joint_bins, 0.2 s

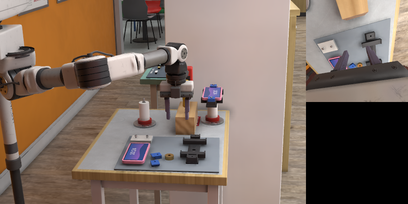R joints 37 102 -91 97 -78 87 -28, 758 108 107, 1 0 -100, 100 -5 1, 54. Torso joints 631. Base. Camera 859 -1476 665, -11 95 -30, 99 11 -3

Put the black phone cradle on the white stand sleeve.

135 122 122 110 122 126 103 124 128 128 128 128
